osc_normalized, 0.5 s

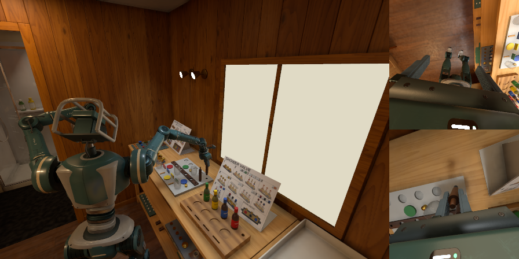R 390 -661 155, 10 -24 -97, -92 -39 0, 21. L 400 116 435, 0 0 -100, 0 -100 0, 110. Base. Camera -795 -366 893, 93 -15 -34, -16 -99 0

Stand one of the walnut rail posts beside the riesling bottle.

[-0.422, 0.184, 0.102, 0.003, 0.003, 0.021, 1.00, 0.000, 0.000, 0.000, 0.000, 0.000, 0.000, -1.00, 0.000, 0.000, 0.000]
